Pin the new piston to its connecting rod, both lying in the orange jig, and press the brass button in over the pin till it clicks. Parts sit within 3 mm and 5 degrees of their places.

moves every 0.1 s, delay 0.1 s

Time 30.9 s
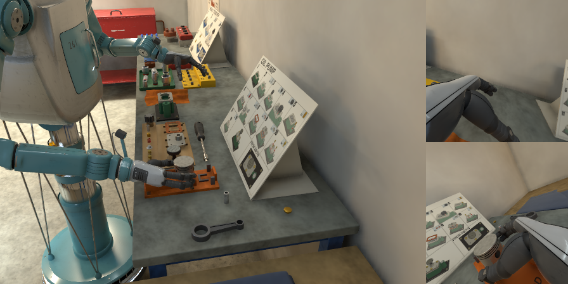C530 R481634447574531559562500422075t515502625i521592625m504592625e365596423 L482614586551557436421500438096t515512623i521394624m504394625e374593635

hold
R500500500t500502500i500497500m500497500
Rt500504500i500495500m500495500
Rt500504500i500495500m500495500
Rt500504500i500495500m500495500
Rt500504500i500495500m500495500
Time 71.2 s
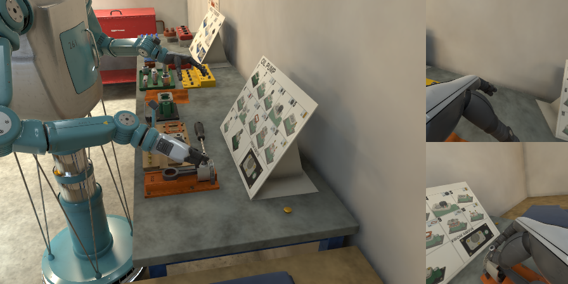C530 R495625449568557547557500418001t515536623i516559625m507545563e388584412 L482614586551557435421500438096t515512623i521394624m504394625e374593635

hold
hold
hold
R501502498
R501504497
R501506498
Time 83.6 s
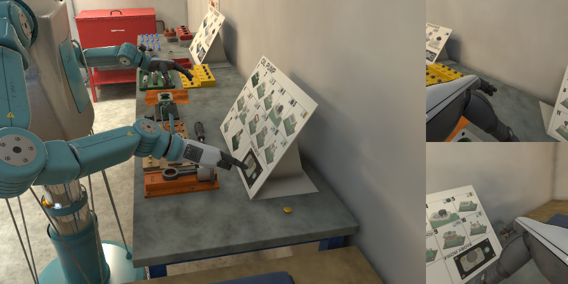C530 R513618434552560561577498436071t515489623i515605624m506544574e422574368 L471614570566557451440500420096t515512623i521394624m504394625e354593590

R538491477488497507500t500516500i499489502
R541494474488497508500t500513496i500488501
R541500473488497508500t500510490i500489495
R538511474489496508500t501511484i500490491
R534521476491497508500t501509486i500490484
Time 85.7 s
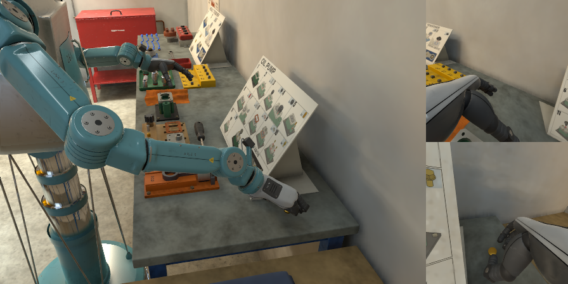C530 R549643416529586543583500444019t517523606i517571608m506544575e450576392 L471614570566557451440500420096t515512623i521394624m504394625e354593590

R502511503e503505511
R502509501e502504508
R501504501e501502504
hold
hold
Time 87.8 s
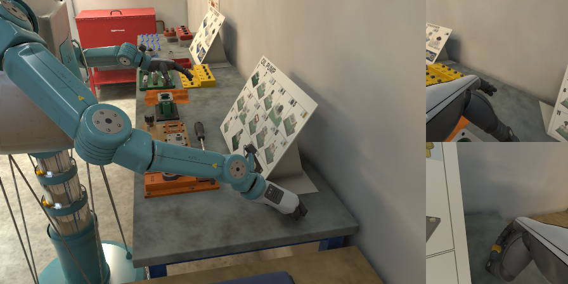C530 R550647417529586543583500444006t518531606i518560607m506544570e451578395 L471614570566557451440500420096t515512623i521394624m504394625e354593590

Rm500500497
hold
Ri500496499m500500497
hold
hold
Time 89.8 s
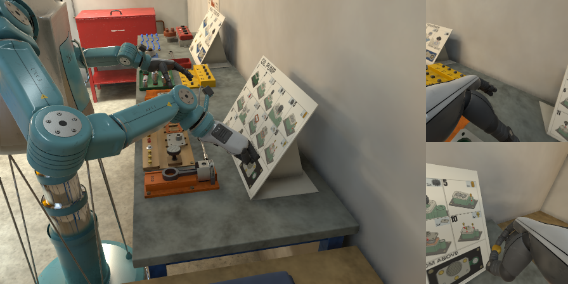C530 R518617435538585536570499429006t518531607i518560608m506545564e439572376 L471614570566557451440500420096t515512623i521394624m504394625e354593590

R456517535501511501500
R458518533500510500500
R462518530500509500500e496527526
R474519520501506501500e497518519
R487518510500503501500
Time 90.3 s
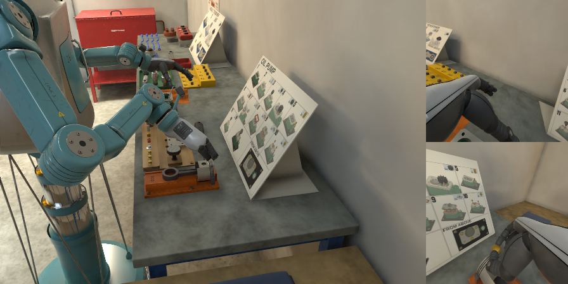C530 R498626449543585530557500418006t518531607i518560608m506545564e437585388 L471614570566557451440500420096t515512623i521394624m504394625e354593590

R496512503
Rt500503497
hold
hold
R500504499
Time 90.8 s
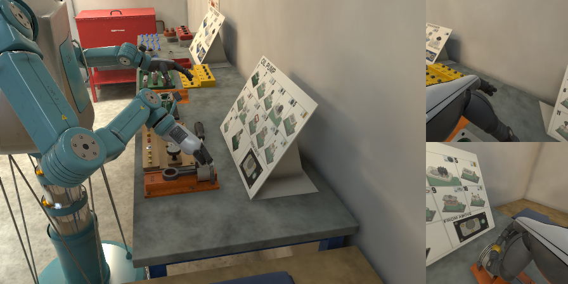C530 R497629450543585530556500417006t518531607i518560608m506545564e437587389 L471614570566557451440500420096t515512623i521394624m504394625e354593590

R500508498
R500509499
R500507500t500502499i501497500
R500504500t500501500i500499500
Rt500499500i500501500
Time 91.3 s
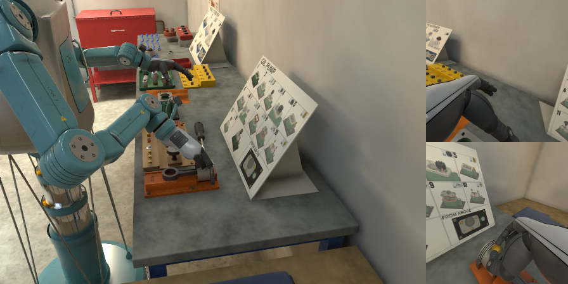C530 R497632450543585530556500417006t518531607i518560608m506545564e436588390 L471614570566557451440500420096t515512623i521394624m504394625e354593590

Rt500498500
Rt500497500i500502500
Rt500497501i500503500
Rt499495501i499507500m500500502
Rt499496499i498509499m500499505
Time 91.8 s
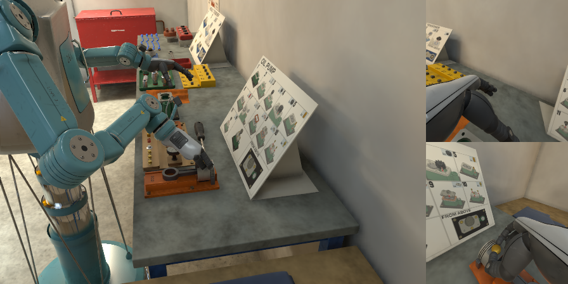C530 R497632450543585530557500417011t518528608i518563608m506545564e436588389 L471614570566557451440500420096t515512623i521394624m504394625e354593590

Rt499497500i499506499m500500506
Rt500498499i500502500m500500506
Rt500500499m500500505
Rm500499504
hold
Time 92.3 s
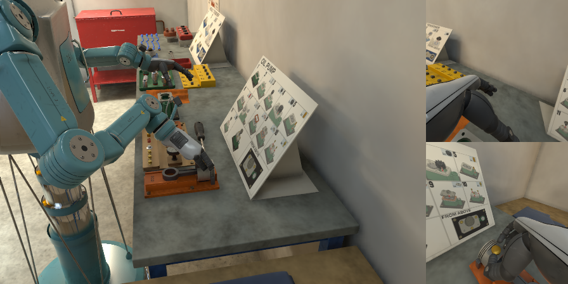C530 R497632450543585530557500417017t517525606i517569608m506544573e436588389 L471614570566557451440500420096t515512623i521394624m504394625e354593590

hold
R500495501
R499490501t500503500i500497500
Rt500505500i500495500
R500497500i500495500
Ri500495500
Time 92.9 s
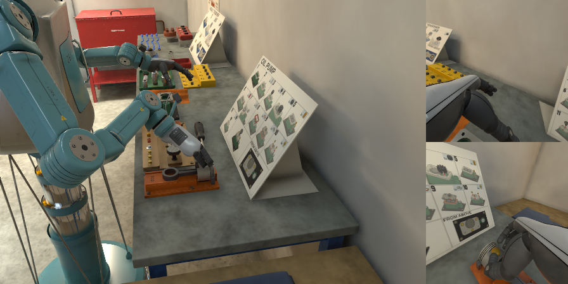C530 R497630450543585530557500418012t517528606i517566608m506543574e436587389 L471614570566557451440500420096t515512623i521394624m504394625e354593590

Ri500495500
Rt501501500i501495500
Rt501502500i501495500
Rt500503500i500495500
Rt500504500i501495500
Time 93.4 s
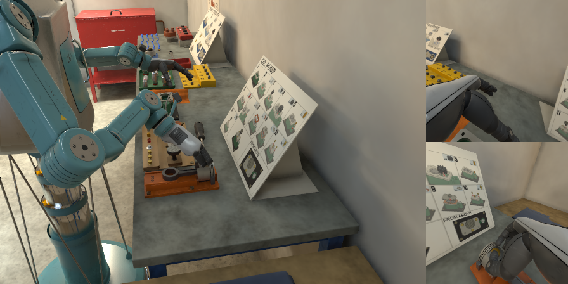C530 R497630450543585530557500417005t518531606i518559608m506543574e436587389 L471614570566557451440500420096t515512623i521394624m504394625e354593590

Rt500504500i501495500
Rt500504500i501495500
Rt500503500i500496500
Rt500503500
Rt500503500
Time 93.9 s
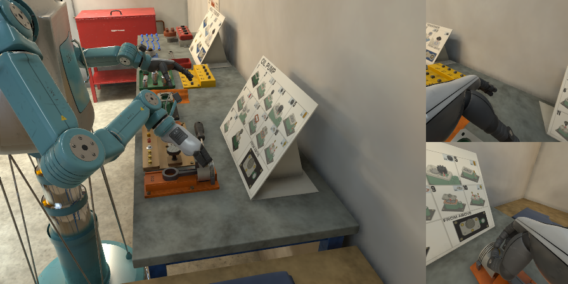C530 R497630450543585530557500417000t518536606i519552608m506543574e436587389 L471614570566557451440500420096t515512623i521394624m504394625e354593590

R500501500t500503500
R500503500t500504500
R500505500t500505500
R500506500t500502499i501497499
R500507500t500503498i501496498m500500497
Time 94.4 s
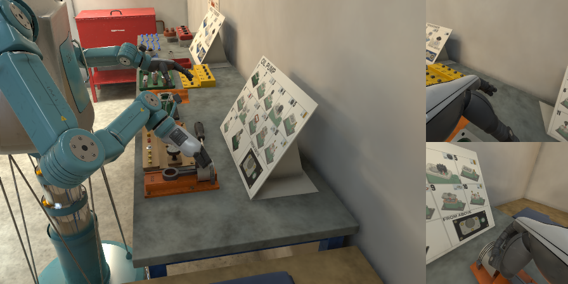C530 R497631450543585530557500417000t518540607i519552609m506543574e436588390 L471614570566557451440500420096t515512623i521394624m504394625e354593590

R500509500t500504497i501494496
R500510500t501511493i502488492m500500497
Rt502518489i504483488m500500497
R499509500500500501500i504483488m500500497
Rt502518489m500500497
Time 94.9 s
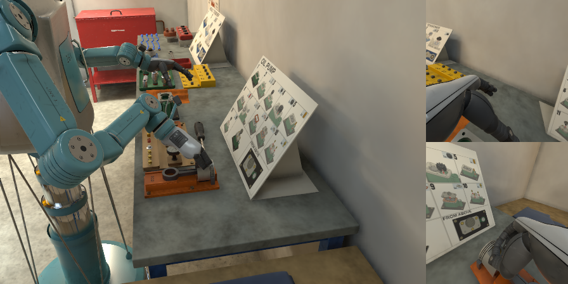C530 R497632450544585530556500417000t518540605i519551607m507543570e436588390 L471614570566557451440500420096t515512623i521394624m504394625e354593590

Rm500500497
Rm500500497
R499504500m500500497
R499495500500500502500m500500497
R497484499500500502500t502515491i503486490m500500499e506494497
R494473498t499500498i500502497m500500502e507491495
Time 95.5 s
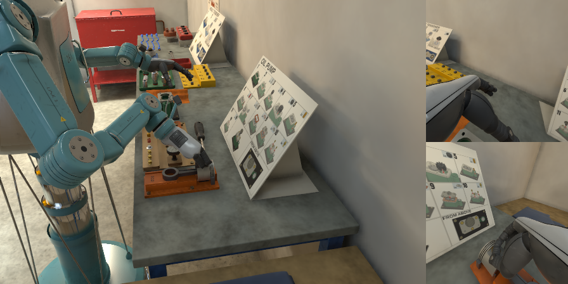C530 R497630450543585530556501417000t518541605i519550607m507544564e436587389 L471614570566557451440500420096t515512623i521394624m504394625e354593590

R489469497499500501500t500499500i500504500m500500508e504491494
R485465497t499490501i498513501m500500506e503491494
R485467496t500484502i498516501
R488474497500500500500t499482502i497518501m499500502
R492484498t498482504i497518502m499500504
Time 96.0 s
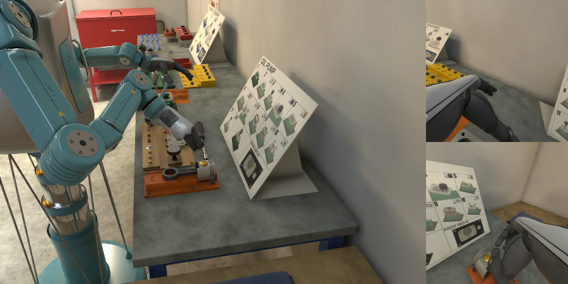C530 R490614448542586529556501417009t517530606i518564608m507543571e438583386 L471614570566557451440500420096t515512623i521394624m504394625e354593590

R497493499t497485509i498518510
Rt498484515i499515517
Rt502481514i500517514
Rt501479509i500517507
Rt501482502i501515500
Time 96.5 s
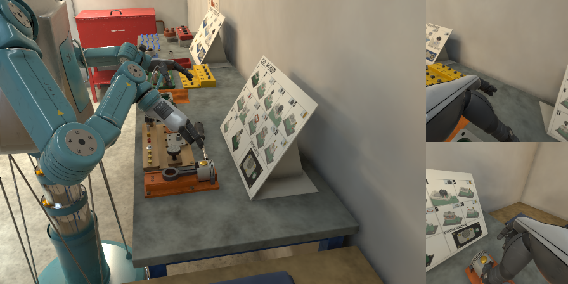C530 R489611448542586529556501417050t516503623i515593625m506543575e438583386 L471614570566557451440500420096t515512623i521394624m504394625e354593590

Rt499489499i500510498
Rt499494499i500504499
hold
hold
hold
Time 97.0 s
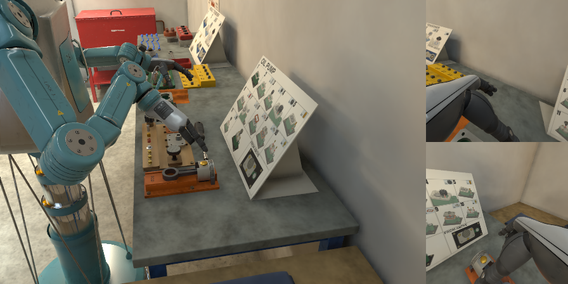C530 R489611448542586529556501417072t515487623i515605624m506543575e438583386 L471614570566557451440500420096t515512623i521394624m504394625e354593590

hold
hold
hold
hold
hold
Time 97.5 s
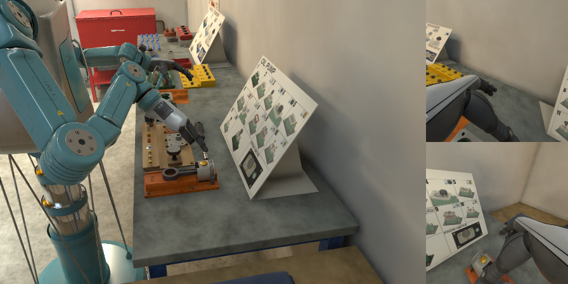C530 R489611448542586529556501417072t515488623i515606624m506543575e438583386 L471614570566557451440500420096t515512623i521394624m504394625e354593590

hold
hold
hold
hold
hold
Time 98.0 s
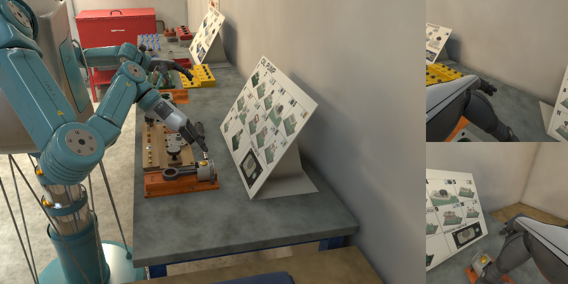C530 R489611448542586529556501417072t515488623i515606624m506543575e438583386 L471614570566557451440500420096t515512623i521394624m504394625e354593590

done
